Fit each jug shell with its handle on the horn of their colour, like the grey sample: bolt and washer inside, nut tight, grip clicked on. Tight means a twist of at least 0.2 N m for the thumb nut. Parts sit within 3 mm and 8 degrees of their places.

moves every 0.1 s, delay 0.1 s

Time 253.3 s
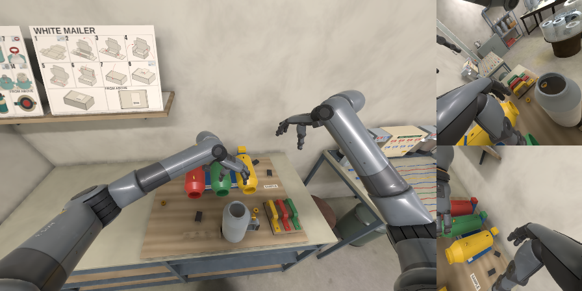C542 R577598368499600499450500587088t517494624i528599625m506599625r483599622e612591273 L520634345500600500400500505087t517505623i528402625m506401625r483401621e428589292 E495541

B519500500
hold
hold
hold
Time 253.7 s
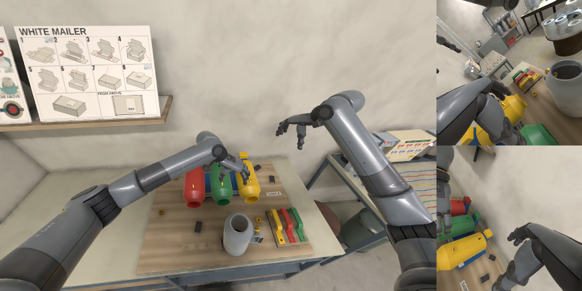C542 R577598368499600499450501587088t517494624i528599625m506599625r483599622e612591271 L520634344500600500400500505087t517505623i528402625m506401625r483401621e428589289 E495541

L500499498
hold
hold
hold
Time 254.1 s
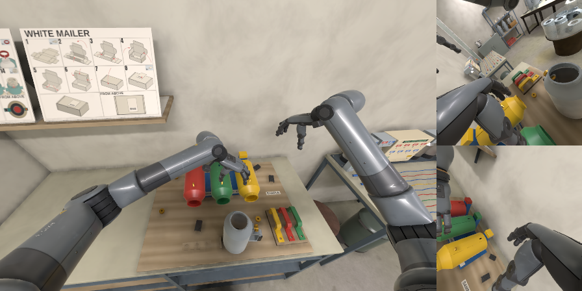C541 R577598368499600499450500587088t517494624i528599625m506599625r483599622e612591273 L520634345500600501400500505087t517505623i528402625m506401625r483401621e428589291 E495541

hold
hold
R500500498
R500503500e500503500 Le499502501
